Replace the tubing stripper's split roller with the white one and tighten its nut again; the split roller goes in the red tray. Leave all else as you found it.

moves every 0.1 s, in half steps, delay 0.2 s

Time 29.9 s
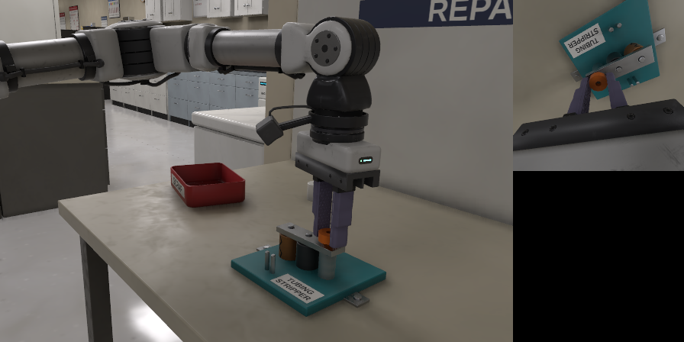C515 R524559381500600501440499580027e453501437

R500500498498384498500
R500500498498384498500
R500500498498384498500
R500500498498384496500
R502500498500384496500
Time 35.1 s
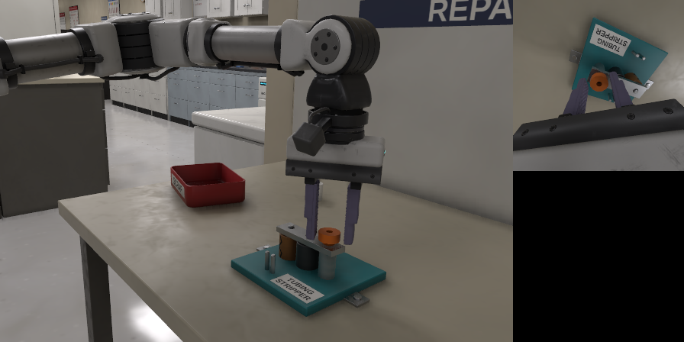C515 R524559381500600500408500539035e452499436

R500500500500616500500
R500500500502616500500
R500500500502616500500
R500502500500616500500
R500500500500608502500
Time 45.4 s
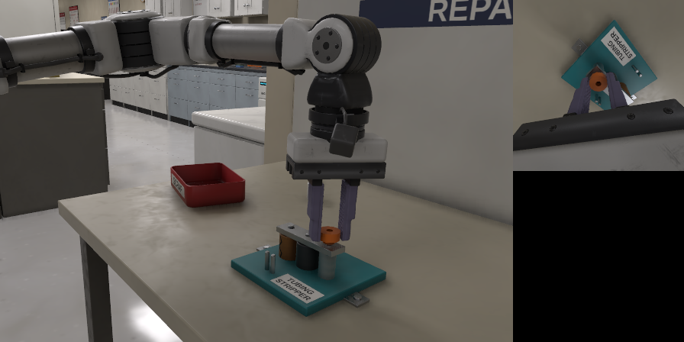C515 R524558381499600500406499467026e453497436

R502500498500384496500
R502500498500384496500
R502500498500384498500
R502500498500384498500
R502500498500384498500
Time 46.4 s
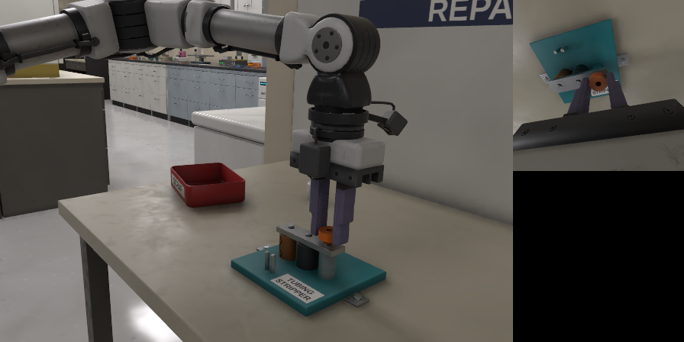C515 R524558381499600499568500427026e452490435

R502500500500384498500
R502500498500384498500
R502500498500384498500
R500500498500392498510
R500500500500430498509
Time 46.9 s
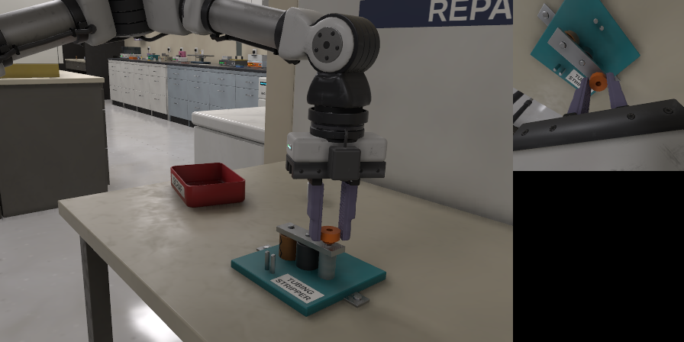C515 R524558381499600500595501532026e451482432

hold
hold
hold
R500500500500500500500
hold
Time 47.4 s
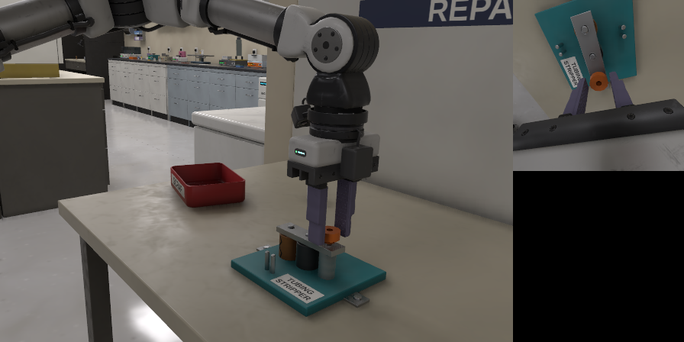C515 R524558381500600500580500560035e451480431

hold
R500500500502546500500
R500500500502592500500
R502500500500614500500
R500500502500616500500
R500500502502616500500
R500500500502616500500
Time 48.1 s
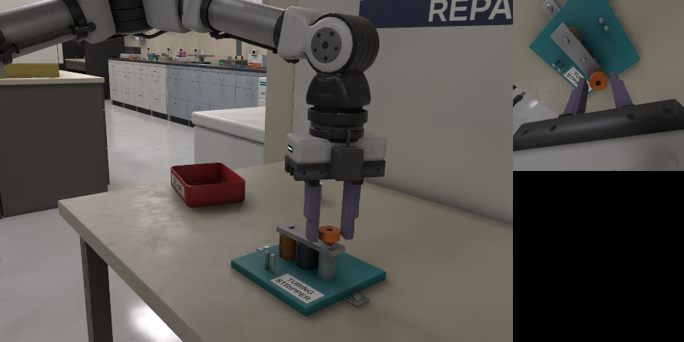C515 R524558381500600500599500512035e451483432

R502500500500616502500
R500500500500616502500
R500500500500616500500
R498500500502616500500
R500500500502616500500
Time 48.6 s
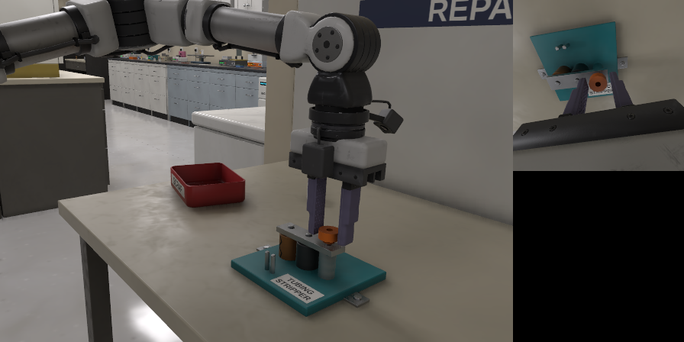C515 R524558381500600500551500414035e452490435

R500500500500616500500
R500500500500616500500
R500502500500616500500
R500500500502616502500
R500500500502616502500
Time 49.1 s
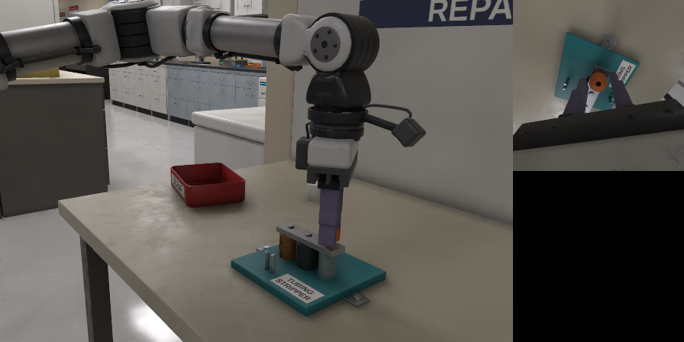C515 R524558381500600500451500413035e452495436

R500500500500616500500
R500500500500616500500
R500500500500616500500
R500500500502616500500
R500500500502616500500
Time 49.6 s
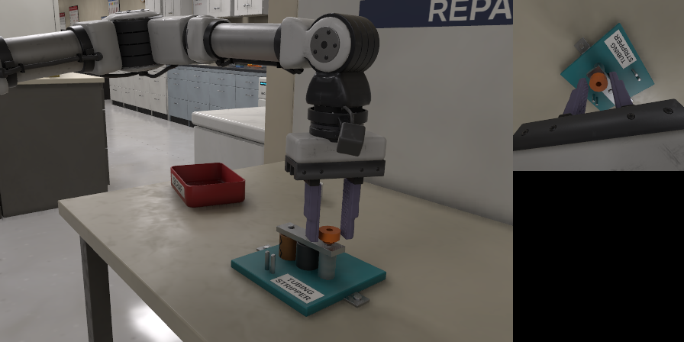C515 R524558381500600500401500488035e452498437

R500500500502616502500
R500500500502616502500
R500500500500616500500
R500500500500616500500
R500500500502616502500
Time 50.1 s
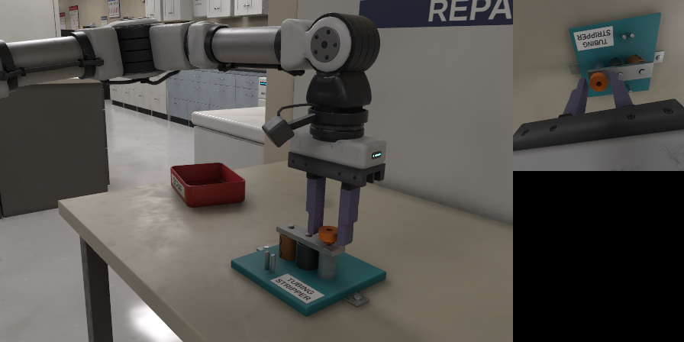C515 R524558381500600500440500580035e453501437

R500500500502616502500
R500500500500608500500
R500500500500570500500
R500500500500528500500
hold
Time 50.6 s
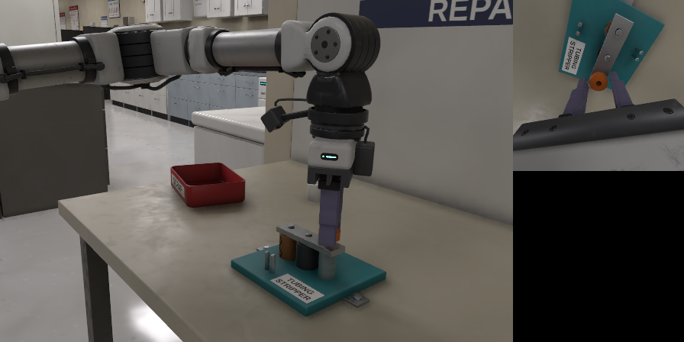C515 R524558381500600500544500590035e453503437

R500500500500500500464
hold
hold
hold
hold
hold
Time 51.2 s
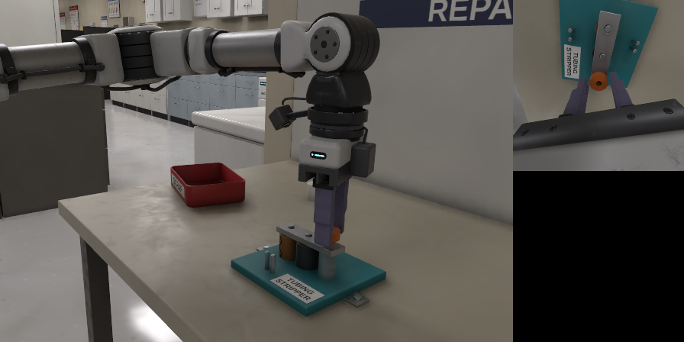C515 R524558381500600500549500587026e453503437

R500500500500492500500
R500500500500454500500
R500500500500412500500e500502500
R500500500500390500500
R500500500500386498500
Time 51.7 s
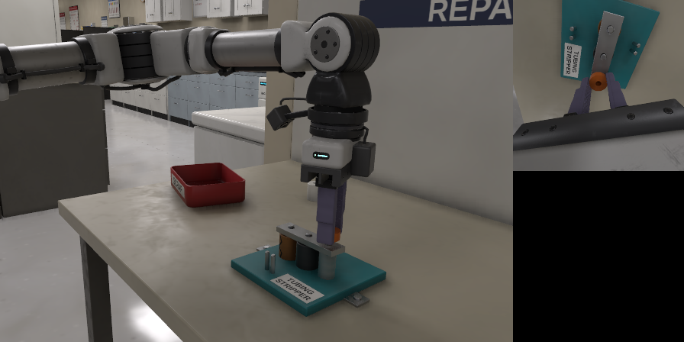C515 R524558381500600500537500593025e453503437

R500500500498386498500
R500500498498384498500
R500500498498384500500
R500500498498386498500
R500500498498386498500
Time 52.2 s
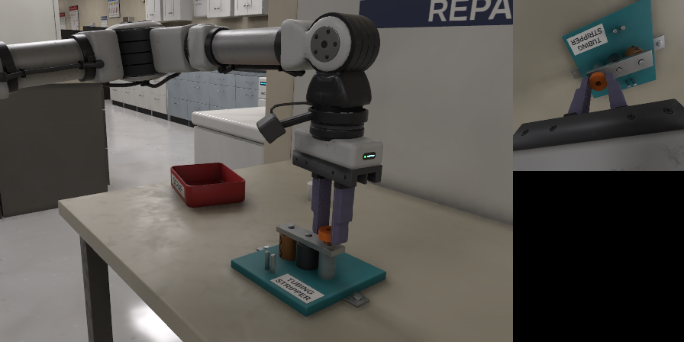C515 R524558381500600501432499574025e453501437

R500500498498384498500
R500500498498384498500
R500500498498386498500
R502500498500386498500
R502500498500386498500
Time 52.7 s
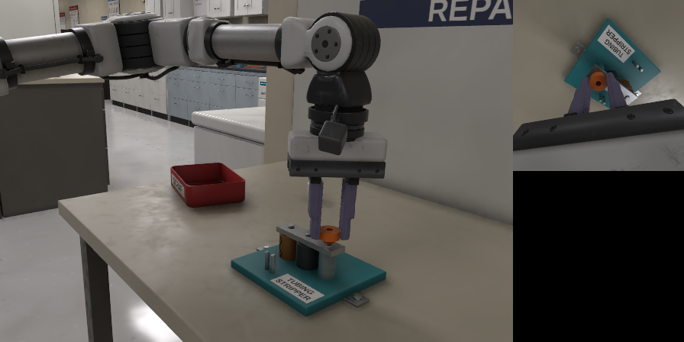C515 R524558381500600500402500480025e452498436

R502500498500386498500
R502500498500384498500
R502502498500384498500
R502502498500386498500
R502502498500386498500
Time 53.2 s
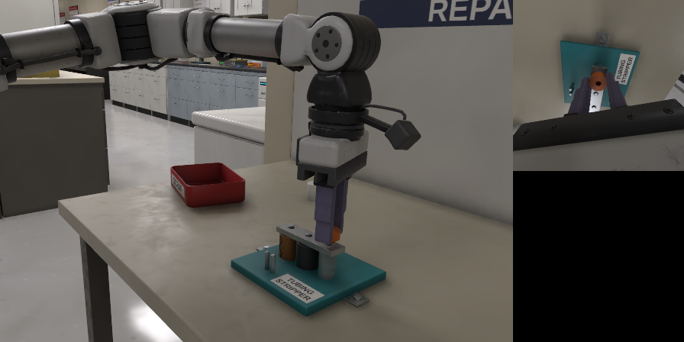C515 R524558381499600500468500405025e452493435

R502502498500386498500
R502502498500386498500e498488498
R502502498500384498500
R502502498498384498500
R502502498498386498500
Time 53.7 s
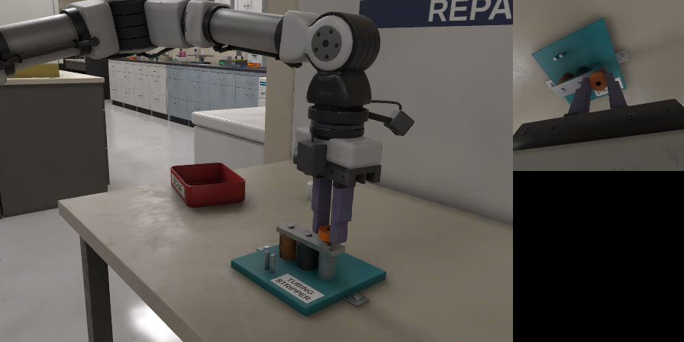C515 R524558381499600500564501423025e452489434

R500502500500386498500
R500500500500392500500
R500498500500430500500
R502494500
R500494500
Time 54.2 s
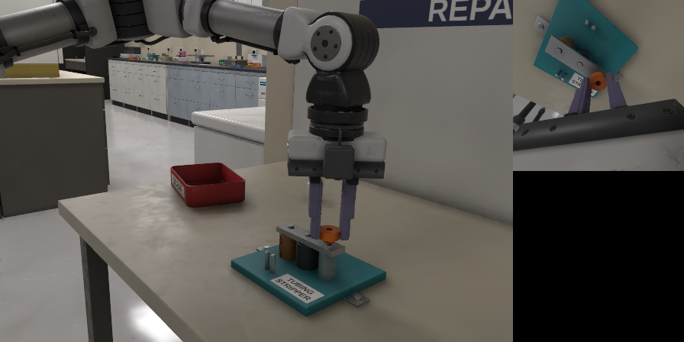C515 R524558381500600500599500512025e451484433

hold
hold
hold
R500490500500516500500
R502480502500534500500
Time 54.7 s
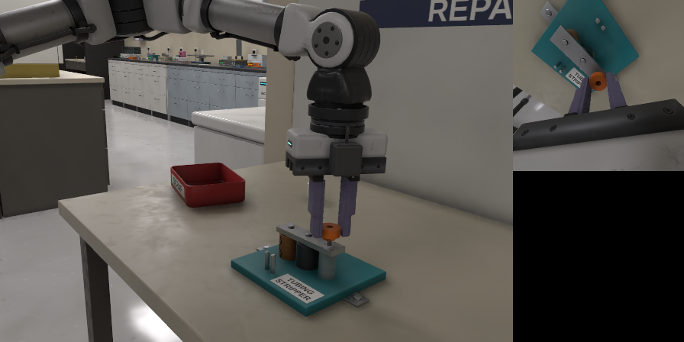C515 R524557381500600500599500516025e451483432

R514476506500552500500
R526484511500566500500
R540494517500574500500
R547502521500576500500
R543510519500576500500
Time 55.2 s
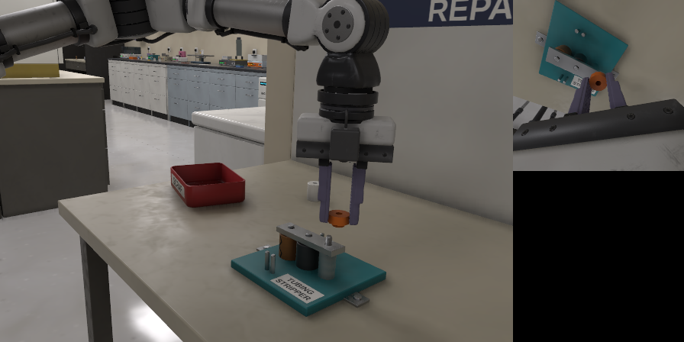C515 R529553383500600500595500468025e453486432

R534520515502576500500
R524530511502576500500
R514538506500576500500
R506544504500574500500
R502546502500572498500
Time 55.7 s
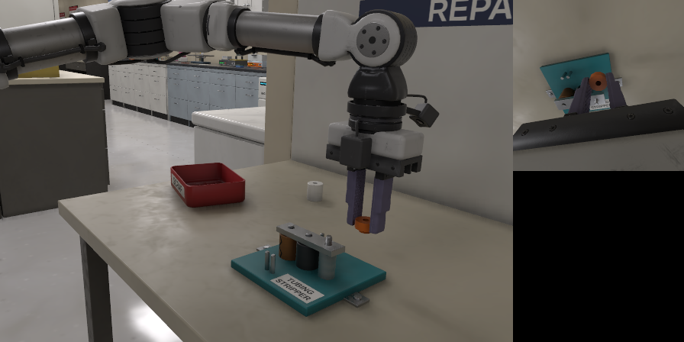C515 R537559387499600500553500415025e457494429

R500542500500562498500
R500534500500548500500
R500526500500528500500
R500520500500512500513
R498512500
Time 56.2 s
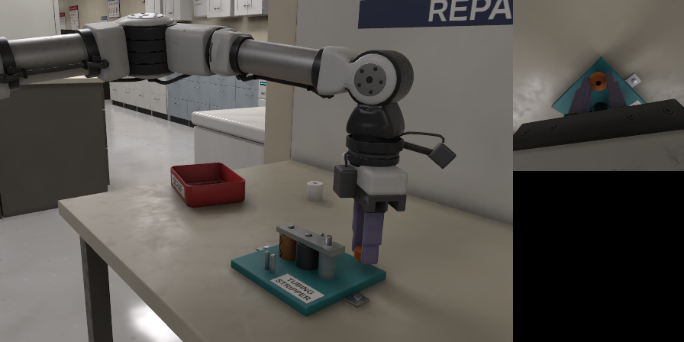C515 R537569387500600500507500400025e458500430

hold
hold
hold
hold
hold
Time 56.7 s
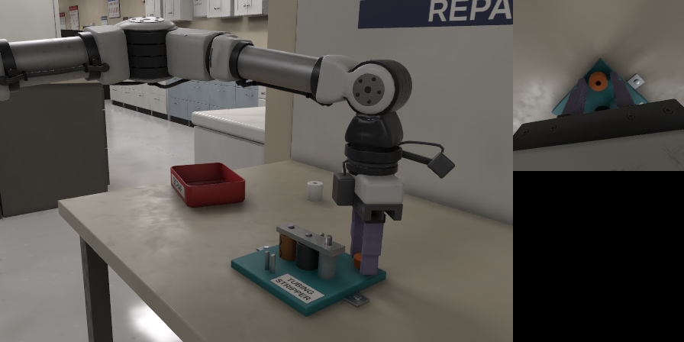C515 R537570387500600500506500400038e458501431

hold
R500482500500512500500
R500464500500528500500
R500444500500544500500
R496434500502556500500
R480440501502562500500
R458460503500564502500
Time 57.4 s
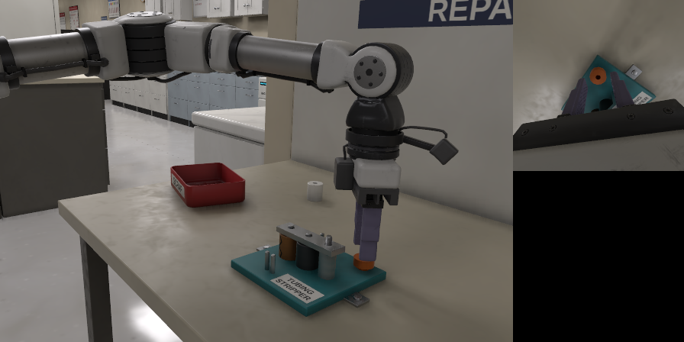C515 R537564387500600500488500401038e458498430

R440480506500566502500
R430494506500564500500
R436504504500554500500
R452510501500542502500
R472520501500524502500
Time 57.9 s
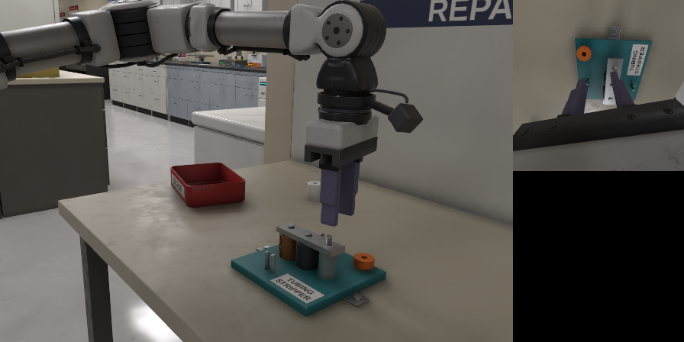C515 R524554388501600500432500427038e448494440

R486530500
R494534502
R498530500500500500462
R500518500
hold
